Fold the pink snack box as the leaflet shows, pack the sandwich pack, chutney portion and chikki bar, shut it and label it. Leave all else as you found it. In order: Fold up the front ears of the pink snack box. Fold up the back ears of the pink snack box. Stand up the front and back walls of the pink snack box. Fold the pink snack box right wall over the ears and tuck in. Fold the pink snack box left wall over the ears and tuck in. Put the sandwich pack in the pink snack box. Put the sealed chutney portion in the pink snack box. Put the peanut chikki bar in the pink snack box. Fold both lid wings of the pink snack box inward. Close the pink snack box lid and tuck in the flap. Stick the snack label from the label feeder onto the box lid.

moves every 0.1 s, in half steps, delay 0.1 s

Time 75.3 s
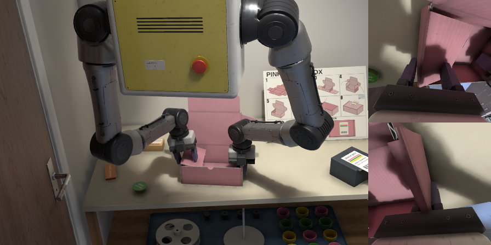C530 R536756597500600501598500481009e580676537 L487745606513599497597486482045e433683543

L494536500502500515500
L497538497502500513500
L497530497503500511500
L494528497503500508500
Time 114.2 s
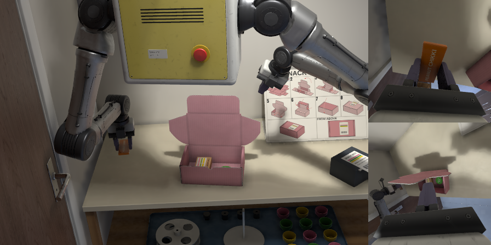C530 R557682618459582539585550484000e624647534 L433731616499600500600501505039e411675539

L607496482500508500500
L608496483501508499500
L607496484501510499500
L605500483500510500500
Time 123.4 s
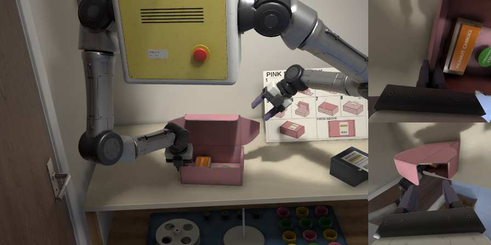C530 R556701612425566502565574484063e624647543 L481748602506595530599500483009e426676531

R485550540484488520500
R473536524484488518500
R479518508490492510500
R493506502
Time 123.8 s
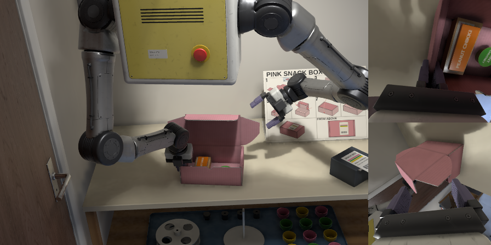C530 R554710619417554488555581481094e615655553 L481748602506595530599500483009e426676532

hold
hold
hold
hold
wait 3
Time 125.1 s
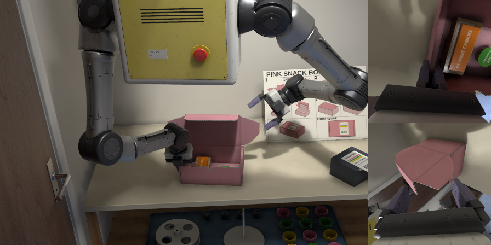C530 R553710619417554487556581481094e615656553 L481748602505595530599500483009e426676531

R470500500
R479500494
R487500488499502501500
R489500482496506504500
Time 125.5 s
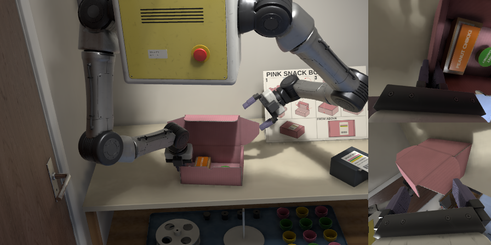C530 R548710619417554487556581482094e614657552 L481748602505595530599500483009e426676531

R486500476495508509500
R479500473493512510500
R471496470493516510500
R465492467493520513500
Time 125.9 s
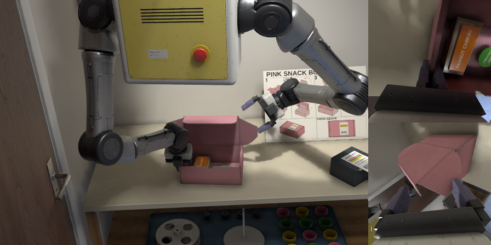C530 R545710614414550491550583475094e614658546 L481748602505595530599500484009e426676531

R459490470493520510500
R457490476495516506500
R471490487499510501500
R488496495
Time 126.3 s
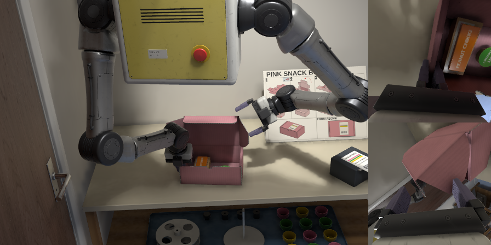C530 R537708608411545500542584466094e613658540 L481748602505595531599500483009e426676531

hold
hold
hold
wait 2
R482516519504498496500
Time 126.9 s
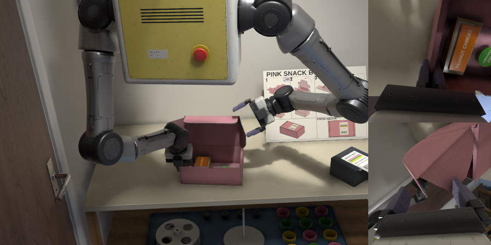C530 R536708608411545501542584466094e613658539 L481748602505595531599500483009e426676531

R467530535508496491500
R466530534
R479524516
R493516505
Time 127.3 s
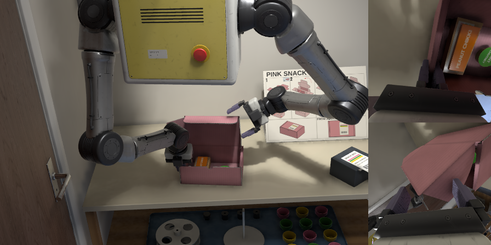C530 R531713613413548501546584470094e608663545 L480748602505595531599500483009e426676531

R499512504497500500500 L503500500500500500519
R502510521490500502500
R504510534486500503500
R502508527489502503500
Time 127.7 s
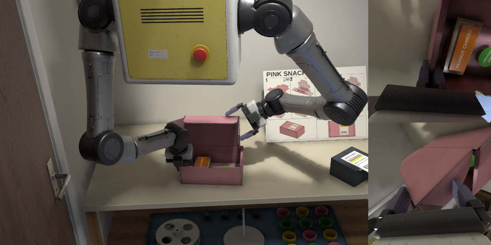C530 R531715616412548499545582466094e605664550 L481748602505595531599500484012e427676531

L499496499
L497476492
R498510496499500499500 L495452490
L487432499498502496500
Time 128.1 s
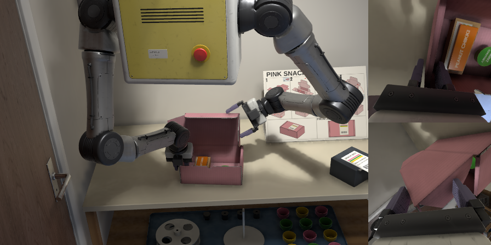C530 R531715619411546498544582464094e605665551 L481745602505595531599500483028e426675529

L479424511495504490500e456494500
L463432534495506487500
L451446553495506487472
L446456564494506489500
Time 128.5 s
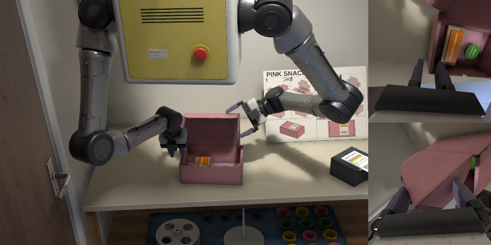C530 R531715619412547497544582464094e605665551 L475730606513595528598493480028e415675533

L445460566494506489500
L446462567495506487500
L449464570495504487500
L466470575494504489500
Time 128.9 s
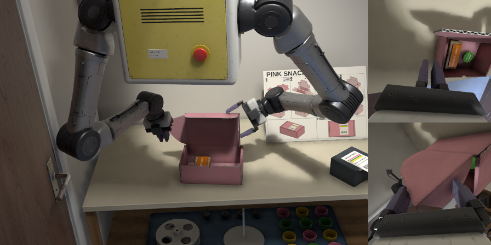C530 R531715619412547497544582464094e605665551 L464721620522595523596483476001e404675545

L486478580494506489500
L507488569494506486500
L516494547495504487500
L512498522
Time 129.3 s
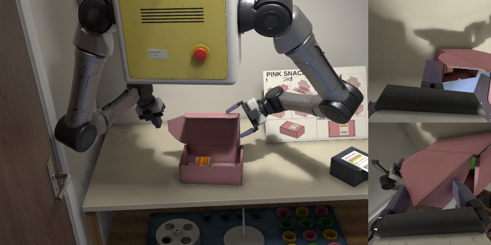C530 R531715619412547498544582464094e605665551 L463717636532593518593473474000e404677559

L505500507499502499500
hold
L499502499500500500500
L499500499
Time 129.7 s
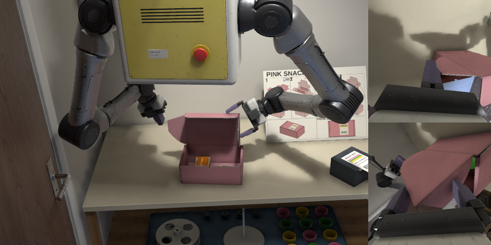C530 R531715619412547498544582464094e605665551 L464717637534593517592471473000e404677561

hold
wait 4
L497502497
hold
hold
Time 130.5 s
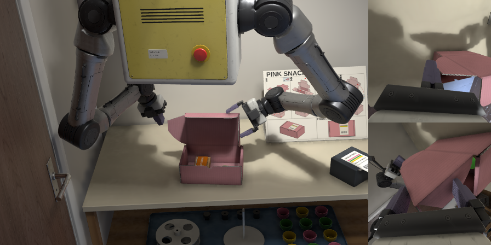C530 R531715619412547497544582464094e605665551 L464717637534593517592471473000e404677560

hold
R498512496 L508500494
R498514496 L519500488
R498516496 L522500485
L515500484500502497500
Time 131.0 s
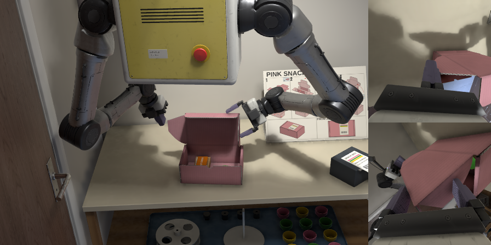C530 R531715619411546498544582464094e605665551 L467717636534593517592471473000e406678559

L506500479498502493500
L502500472497502492500
L504500463498502487500
L508498459497504483500
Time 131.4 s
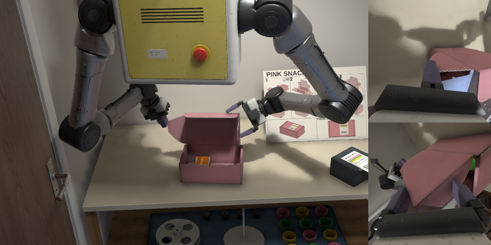C530 R532715619411546498544582464094e605665551 L468717631538591515590467472000e404677555

L518496454495504479500
L526492454495502476500
L537490458495502476500
L544490464496500478500
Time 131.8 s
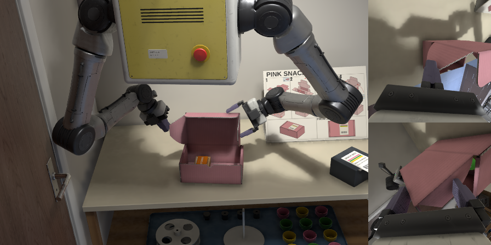C530 R532715620411546498543583464094e605665551 L471717622551585512584453472000e403675547

L547492470498498485500
R498514490498500496500 L546498471
R497504486504500496500 L533508476
R495498476507500495500 L516520477
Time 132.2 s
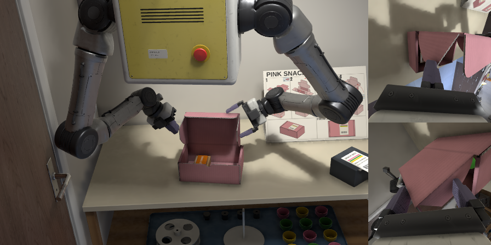C530 R531715619411546498544583464094e605665550 L481716616558581511580446473000e408676543

R491502454501500499500 L501532466
R486510433492500500500 L495540458
R484520420482500502500 L493550455
R487526423476500502500 L490550464500498500500
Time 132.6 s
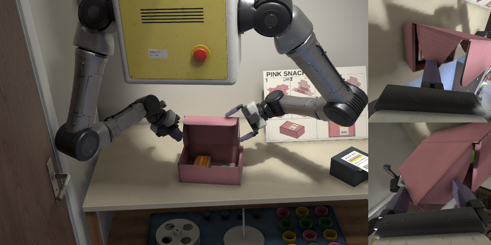C530 R529716608412547497545581463094e607664542 L481723608558580511580446473000e407674537

R495530438479496494500 L476530473501494499500
R501530452487492485500 L466504472500492497500e481478458
R504526466493490478500 L470478447500490497500
R507522474496488472500 L488462421500488497500
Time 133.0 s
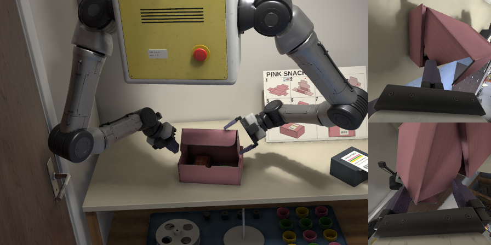C530 R528721596415551488550574455094e608663539 L476727601559580514580445477000e404669527

R511516483497486470500 L516462412500488497500
R511510488495486470500 L545472422501490499500
R510502495495486470500 L576488447500490497500
R510498498495486470500 L596504469500488497500
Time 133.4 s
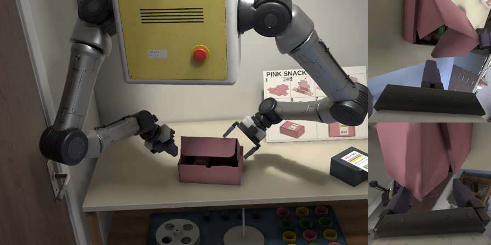C530 R530724592429567479569560459094e610661544 L481720584559579519581444483000e411661510

R509496502496488475500 L607514482500488497500
R507496501498490482500 L603514483500490497500
R503498500500494489500 L587512488501490499500
L566508490501490499500
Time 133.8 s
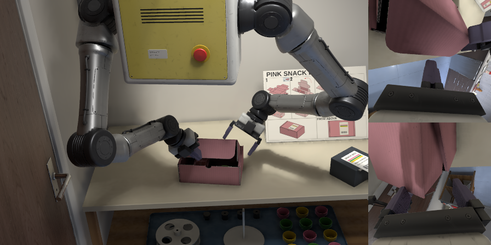C530 R531723593442577472580547464094e610661549 L503723580559577524581442490000e433661505

L537506493
L511502497499498499500
L500500500
hold
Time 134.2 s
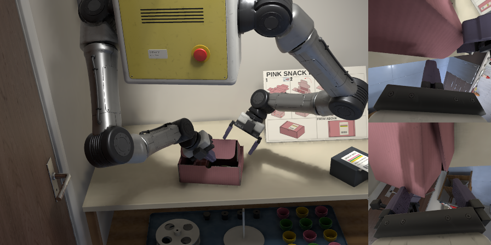C530 R531723593443578472581547464094e610661549 L510724579558577526581441493000e438661504

hold
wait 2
R498500496500504500500 L495516512500504500500
R495498493500510500500 L492532523500508500500
R497500494 L495534528500508500500
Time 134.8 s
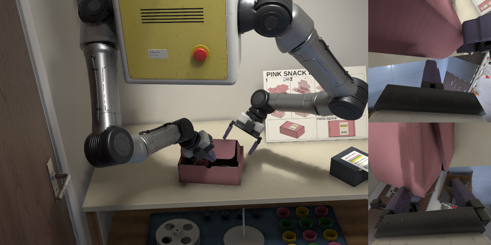C530 R531723592442577474580547463094e611661547 L509726581559577525580441491000e436664508

R500504494 L501526525
R501506496 L504520525
R500508494 L504518528
R500512492 L505514527
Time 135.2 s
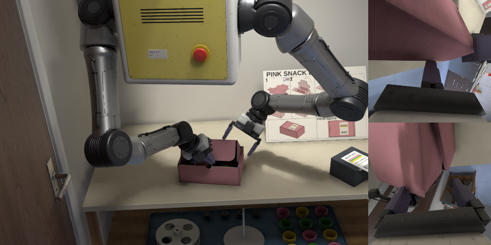C530 R531723591442577475579547461094e611661546 L509731586560577523580441489000e436668515

R500516489 L505512527
R498520487501500499500 L502512515
R498524487503500497500 L502512507
R498528487511500497500 L500512494
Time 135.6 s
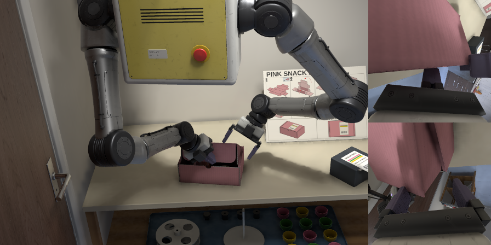C530 R530726589442578476579547461094e610661545 L510734590560577523580441489000e437670518

R498532487518500495500 L497510489
R500534489522500493500 L497508486
R498536490524498495500 L495504485
R500538492525498493500 L486492476
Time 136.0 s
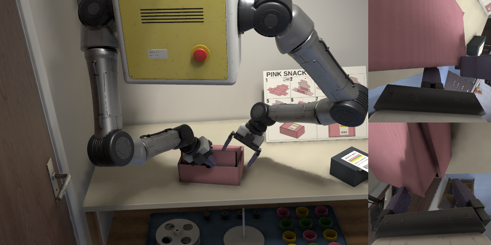C530 R530733587444582487581550468094e609662540 L510736588560577523580441489000e436670517

R498540493525500493500 L472480471500502503500
R498542496528500493500 L454470490500512508500e464492489
R500540497527500495500 L444466522499524513500e453510522
R499534501520500496500 L441464546498532517500
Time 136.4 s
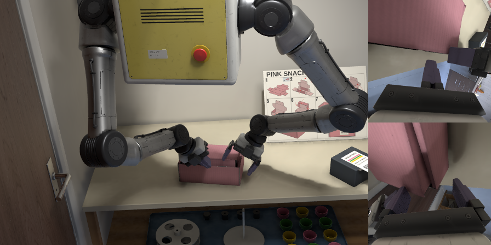C530 R530741585448585503583551478094e606664534 L502731585558579520582444484000e428668515

R500528503511500497500 L444466552499534518500
R501516501506500497500 L456472560499532518500
L469480569499532518500
R500502500 L485488578499532518500
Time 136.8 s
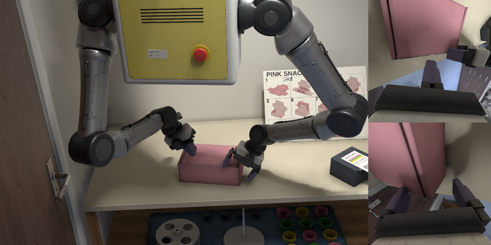C530 R530746586449586510584552482094e605665533 L492725597550586506582455465000e419675532

L496496581499532518500
L503500582498532517500
L505500580498532517500
L503500565499532518500
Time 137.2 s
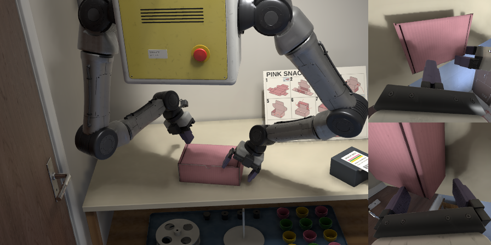C530 R530746586449586510584552482094e604665533 L491724614538592495577465446000e421681556

L500500544499530518500
L498500523500518511500
hold
hold
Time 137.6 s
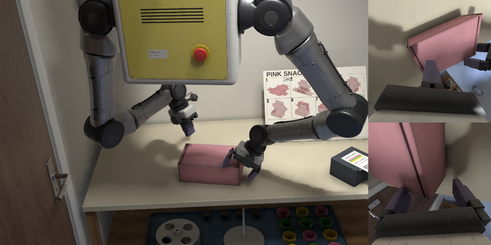C530 R530746586449586510584552482094e604665533 L491724622527596489570473434000e423682567

L500500500500500500500
R500498500 L501500501
R500482500
R506462500500502500500e520484496
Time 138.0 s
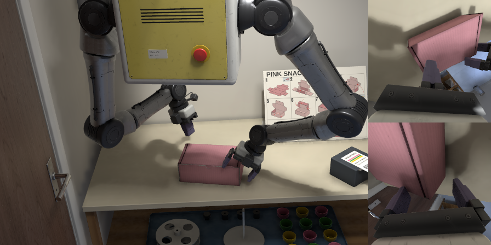C530 R530745586449586509584551482094e605665533 L491724622527596489570473433000e423682567

R530444495500512500500e539468476
R558436491501524501500e552452455
R581446483501532501500e557440447
R593462482501532501500
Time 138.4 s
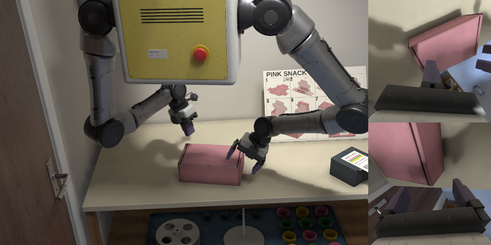C530 R538734584451585516581552472094e615656525 L491724622527596489570473434000e423682567

R598476482501532501500
R601482482501532501460
R604484479503532500460
R603484480503530500460
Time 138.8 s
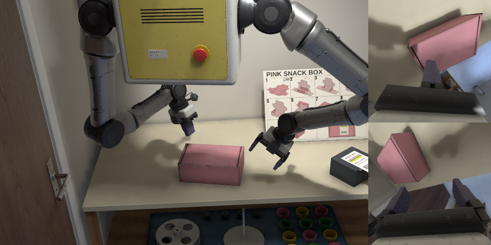C530 R559728580455585528572553454094e625641516 L491724622527596489570473434000e423682567

R603484480501530501500
R603484480501532501460
R603484480501532501460
R601484479503530500460
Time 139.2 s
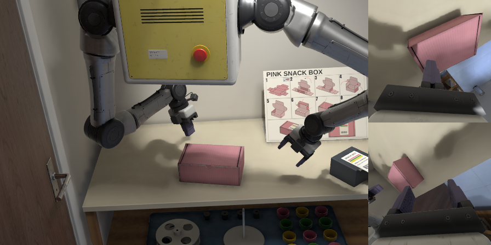C530 R581725576462584538559554440065e632625511 L491724622527596489570473434000e423682567

R601484482506526503500
R600484480510518507500
R600482483519510512500
R600482483523504516500
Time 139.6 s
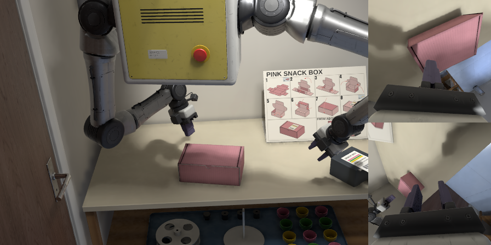C530 R602721572466580549546560434030e638611515 L491724622527596489570473434000e423682567

R600480480525502517500
R595480479525500517500
R595480479526500519500
R596480482528500517500
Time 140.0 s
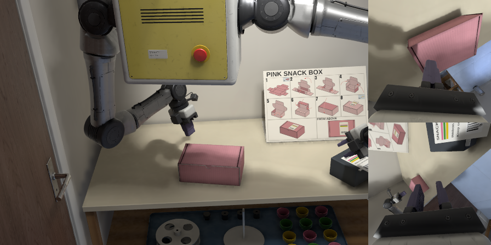C530 R624717567457565563537576446030e640608518 L491724622527596489570473434000e423682567

R597480481528500517500
R597480483528500517500
R591484486525500517500
R585488491523500516500
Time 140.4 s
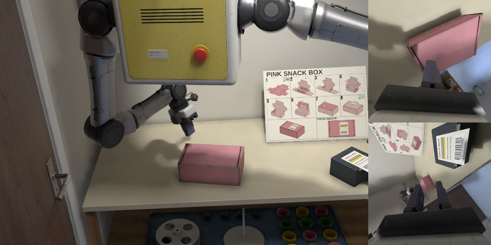C530 R645712563450546573526589462030e636619517 L491724622527596489570473434000e423682567

R557500503523500516500
R519514520525502515500
R493520526519502512500
R491512516510502507500
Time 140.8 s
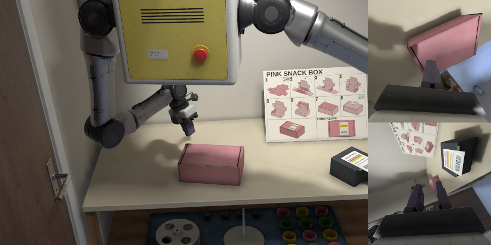C530 R654713564446527579515596478030e629637522 L491724622527596489570473434000e423682567

R500502506
hold
hold
R499504501
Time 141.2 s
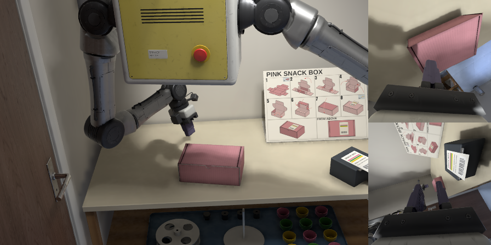C530 R654714566446524580514597480030e628639522 L491724622527596489570473434000e423682567

R500508500e497510497 Le503506497
R500514500e498514496 L500498500e504514498
R500520500e500520497 Le501522501
R500526500e501524499 Le500528503
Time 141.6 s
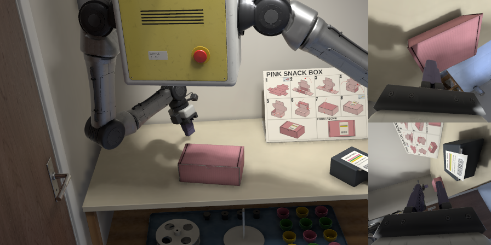C530 R653716566446524580514597480030e628642522 L491724622527596489570473434000e423685567

R500532500e501530499 Le502532504
R500536500e500536500 Le502536504
R500538500e500538500 Le502538507
R499540501e500542500 Le503542508
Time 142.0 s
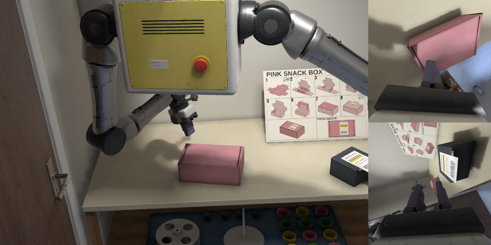C530 R653723566446524580514597480030e627650522 L491724622527596489570473434000e423692568

R500542500e500542500 Le505542510
R500542500e500542500 Le506542508
R500540500e501538499 Le507542510
R500536500e501536499 Le507540510
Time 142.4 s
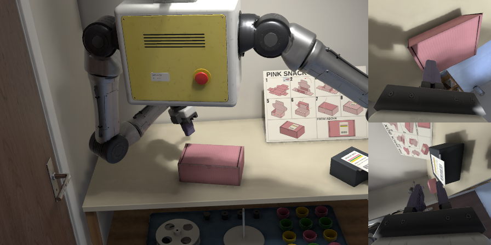C530 R653732566446524580514597480030e627658522 L491724622527596490570473434000e424701570

R500532500e501532499 Le506534508
R500526500e500526500 L500502500e506528508
R500522500e501522501 Le505522507
R500514500e500516500
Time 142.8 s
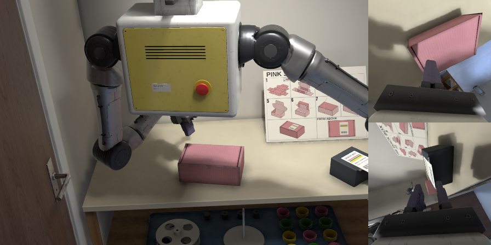C530 R653739566446524580514597480030e628664522 L491724622527596489570473434000e425707571

R501508501e500508500
Re499504501
R500500500
hold
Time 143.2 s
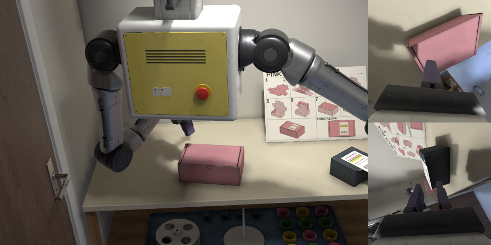C530 R653740566446524580514597480030e628665522 L491724622527596489570473434000e426708572

hold
R497502503
R489504515
R481506529
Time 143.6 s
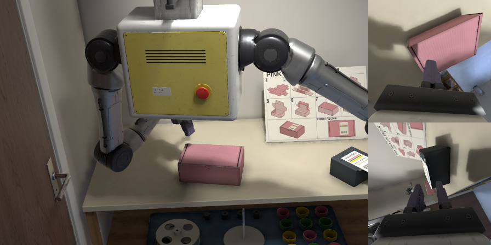C530 R653740566446524580514597480030e628665522 L491724622527596489570473434000e426708572

R475504536500498500500
R473502538500498500470
R479502532
R485502522
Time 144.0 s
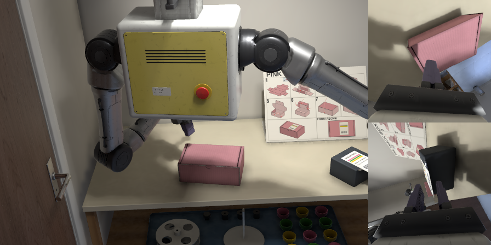C530 R648741574445524580514597480030e629662522 L491724622527596489570473434000e426708572

R493500510
hold
hold
R500500500
